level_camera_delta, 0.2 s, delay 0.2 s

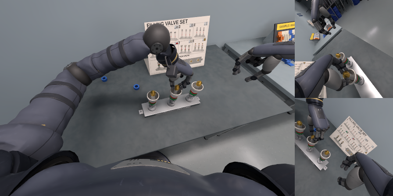R 353 262 278, 1 100 0, -47 0 88, 28, tips 15 26 125, 23 68 126, 6 68 126, -10 40 66, -21 39 59. L 130 336 286, 0 100 0, -99 0 -16, 18, tips 15 -30 124, 23 -64 126, 6 -61 125, -11 -43 56, -22 -42 51. Base. Camera 503, 0 83 55, 100 0 0

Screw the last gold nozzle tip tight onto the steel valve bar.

R500500500500500500499t500499500m500500500r500500500l500500499 L500500499500500500507t500502500i500496500m500494501r500502504l501501504
